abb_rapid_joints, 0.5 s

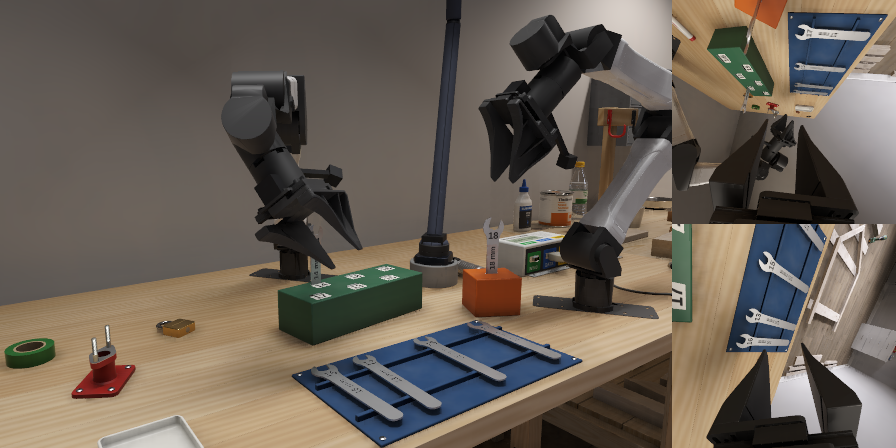R joints 22 34 60 64 59 28, 445 -29 156, 10 60 -79, -5 80 60, 44. L joints 47 -40 111 64 91 0, 203 153 241, 51 -51 -69, 72 70 2, 40. Camera 1063 220 310, -91 -38 -17, -38 92 -1
T_ROB_R: MoveAbsJ [22.2,34.0,59.6,64.1,58.6,27.6], vmax, fine, tool0;
T_ROB_R: g_MoveTo 43.8;
T_ROB_L: MoveAbsJ [46.5,-40.5,110.5,63.6,91.0,-0.2], vmax, fine, tool0;
T_ROB_L: g_MoveTo 40.3;

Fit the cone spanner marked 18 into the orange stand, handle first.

T_ROB_R: g_MoveTo 43.7;
T_ROB_L: MoveAbsJ [46.5,-40.4,110.2,63.6,91.0,-0.2], vmax, fine, tool0;
